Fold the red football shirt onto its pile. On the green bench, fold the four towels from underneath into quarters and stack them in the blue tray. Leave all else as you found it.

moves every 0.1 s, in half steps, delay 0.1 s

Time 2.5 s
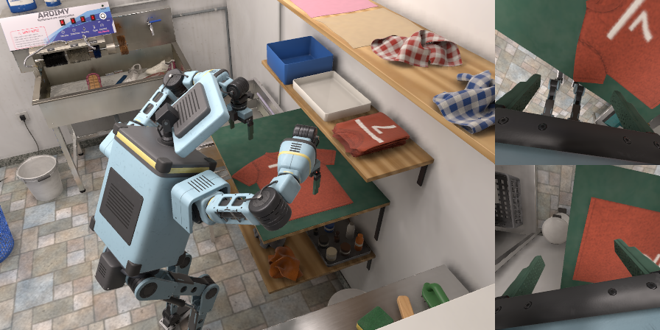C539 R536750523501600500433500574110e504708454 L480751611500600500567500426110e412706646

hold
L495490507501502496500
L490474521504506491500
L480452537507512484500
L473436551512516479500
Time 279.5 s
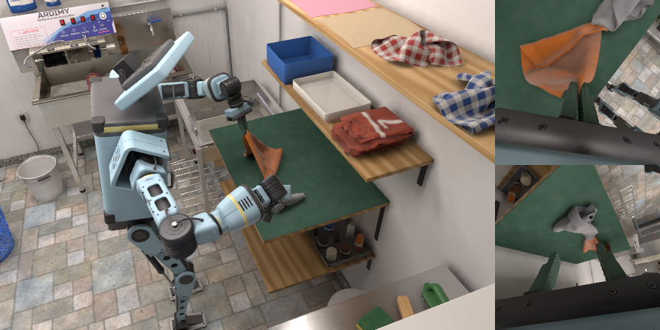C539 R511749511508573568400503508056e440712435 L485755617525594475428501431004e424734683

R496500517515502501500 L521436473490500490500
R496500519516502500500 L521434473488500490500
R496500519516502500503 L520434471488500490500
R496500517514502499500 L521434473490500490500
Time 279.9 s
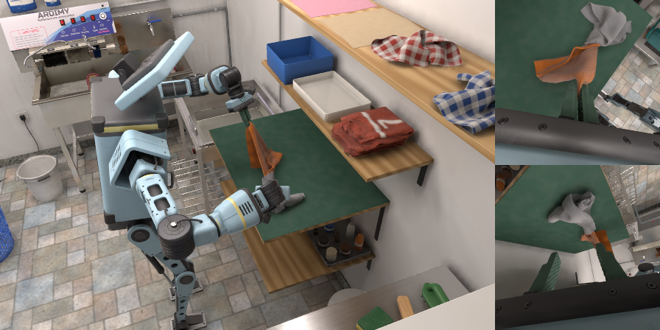C539 R510749515508565576401501510056e439712435 L490741611532589468428501431004e429729680

R496500517514502499500 L521434473490500490500
R496500517515502501500 L519432473488500490500
R497500513513502501500 L517432474488500490500
R498498509508502500500 L515430476488500490500
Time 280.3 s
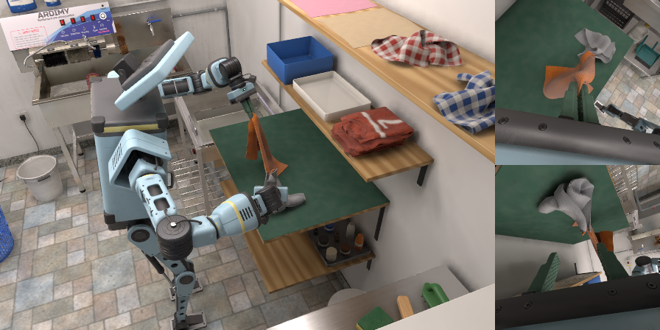C539 R509749519510556582401500512059e438712434 L494726605538584461428500431004e433724676

L514430478490500490500
R500500502502500500500 L512428481489500488500
L512430481487500489500e508468492
L511428483487500489500
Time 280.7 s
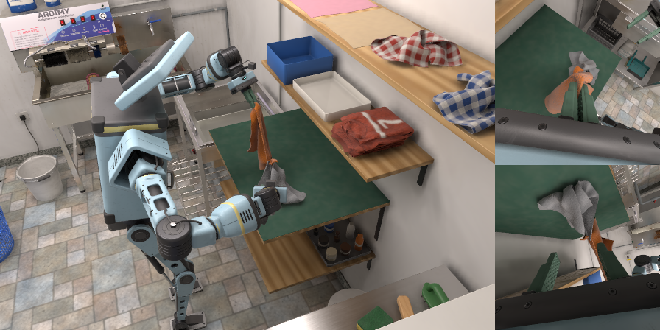C539 R509749520511553584401500512059e438712434 L497711600544577455428500431004e437717672

L511428483488500490500
L510428481488500490500
L510428481489500488500
L510428481489500488500
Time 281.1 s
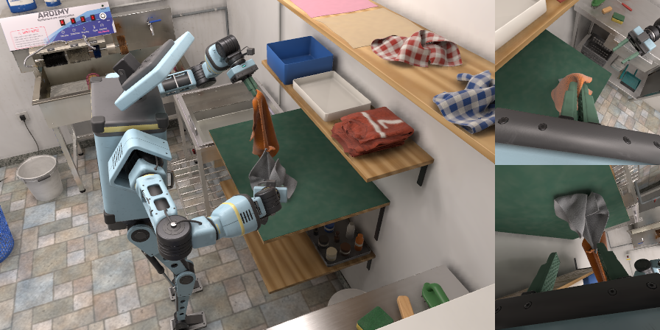C539 R509749520510553584401500512059e438712434 L499695596550569448428499431004e439710670

L511428483487500489500
L510426481487500489500
L510428481487500489500
L508428482487500489500
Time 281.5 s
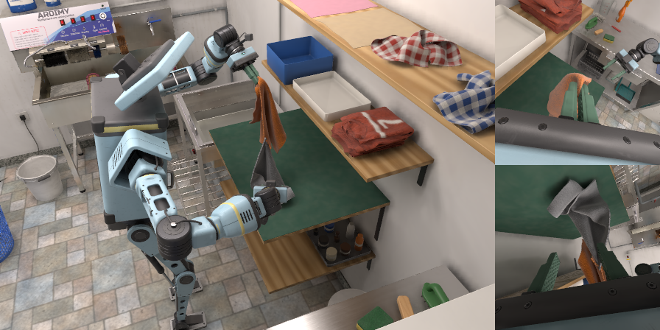C539 R509749520510553584401500512059e438712434 L502680592555560443428500431004e441703665

L509428484487500489500
L509426486487500489500
L507426486487500489500
L506424488487500489500
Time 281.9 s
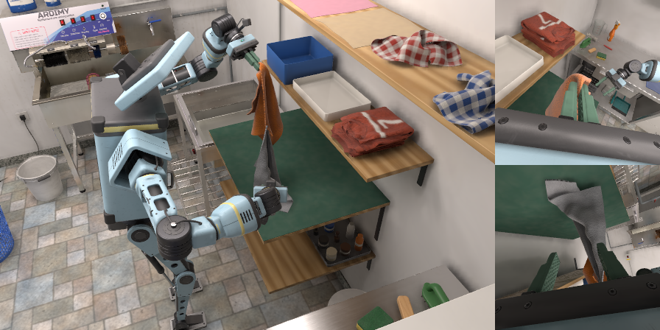C539 R509749520510553584401500512059e438712434 L504664588560550437428500431004e442697661

L504426491487500489500
L505424493487498487500
L503424493487498487500
L501424494487500487500
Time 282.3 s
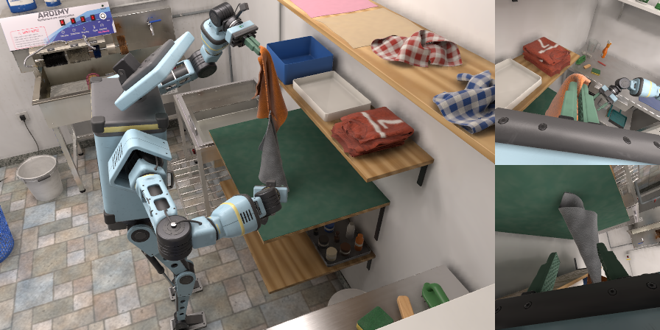C539 R509749520510553584401500512059e438712434 L505648586564539434428500431004e442689657

L501424494485500487500
L501426494485500487500
L502440498490500490500
L502456498492500494500
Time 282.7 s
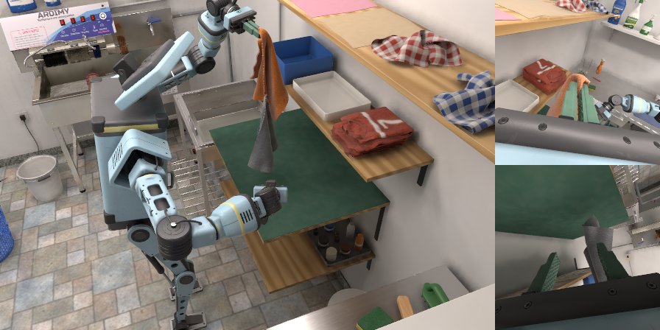C539 R509749520510553584401500512059e438712434 L505631585567526430428500431004e441683653

L502478498
L500492500498500498500
hold
hold
